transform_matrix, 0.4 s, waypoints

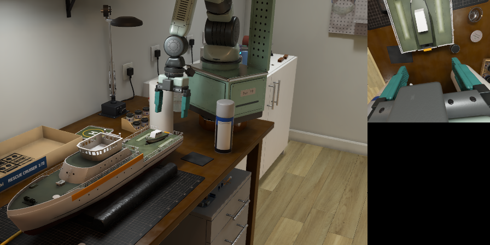R 320 92 148, 12 6 -99, 41 -91 -1, 94. Camera 1101 1234 641, -55 -75 -36, -81 58 2
matrix: 0.904 0.410 0.124 0.320 0.405 -0.912 0.062 0.092 0.138 -0.005 -0.990 0.148; gripper: 0.094

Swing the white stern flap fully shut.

done
